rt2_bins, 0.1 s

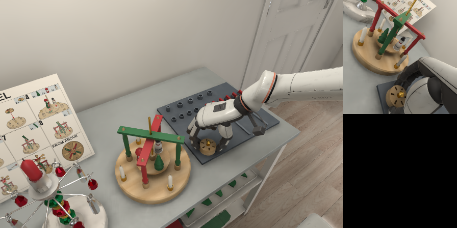R 525 39 40, 0 0 -100, 76 65 0, 51, tips 21 29 176, 34 101 178, 9 101 178, -14 58 83, -31 58 75. Base. Camera 188 417 644, 61 -40 -68, -55 -84 1

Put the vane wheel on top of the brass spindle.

0 128 129 141 128 128 128 188 128 128 128 128 128 128 128 128 128 128 128 128 127 128 127 128 128 128
